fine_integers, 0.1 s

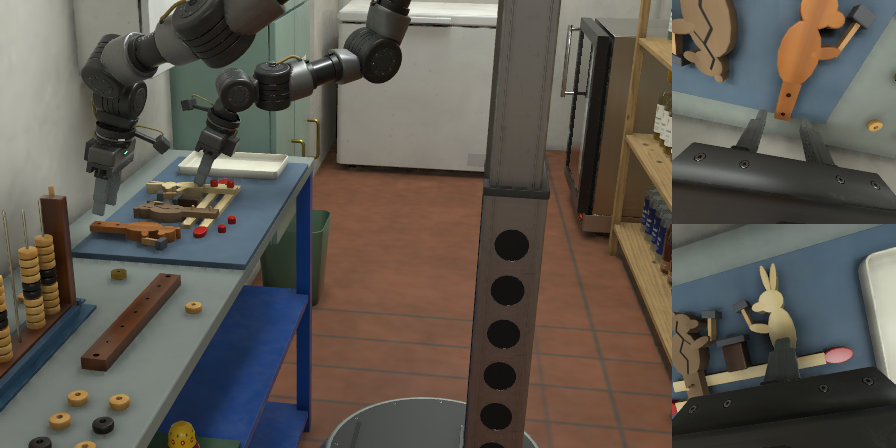R 526 -63 48, 38 1 -92, 2 -100 0, 0. L 622 197 75, 22 0 -98, -4 100 0, 47. Base. Camera -49 1615 606, 16 -92 -35, -98 -17 1
52615,-6280,4837,-30728,-280,-6104,0,62187,19728,7491,-583,29240,9,4688,0,0,0

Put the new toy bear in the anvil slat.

52633,-6277,4227,-30735,-302,-5995,0,62543,19846,5776,-588,29274,7,4688,3,2,-4
